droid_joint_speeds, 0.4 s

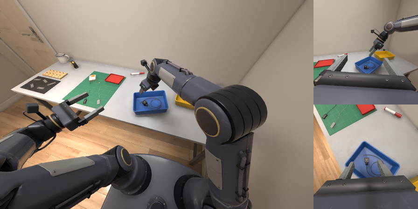R joints -59 48 -24 72 19 49 148, 474 220 183, 22 45 -86, 90 -44 0, 70. L joints 41 -26 -41 129 60 90 52, 238 366 283, 92 -38 -7, -38 -92 -2, 110. Torso joints 417. Camera 43 23 624, 59 18 -78, 29 -96 0

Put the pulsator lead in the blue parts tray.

[-0.02, -0.05, -0.02, -0.03, -0.02, 0.08, 0.02, 0.36, 0.00, 0.00, 0.00, 0.00, 0.00, 0.00, 0.00, 0.00, 0.000]
